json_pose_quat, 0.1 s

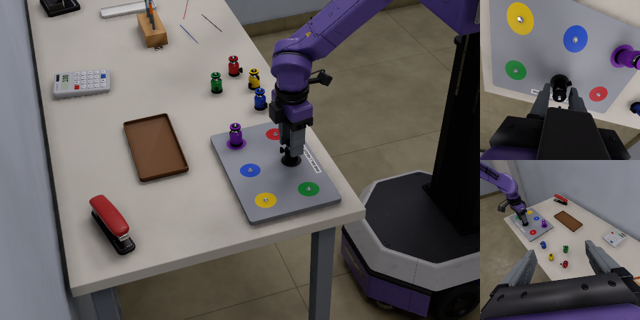R 510 -160 310, 58 59 -55, 78 -59 19, 94. L 580 267 59, 0 0 -100, 13 -99 0, 38. Camera 982 1301 946, -20 -74 -64, -95 30 -5
{"right": {"position": [0.510, -0.160, 0.310], "rotation": [0.130, -0.767, -0.435, -0.454], "gripper": 0.094}, "left": {"position": [0.580, 0.267, 0.059], "rotation": [0.000, 0.998, 0.063, 0.001], "gripper": 0.038}}

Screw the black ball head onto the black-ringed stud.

{"left": {"position": [0.581, 0.267, 0.058], "rotation": [0.000, 0.926, 0.377, 0.001]}}
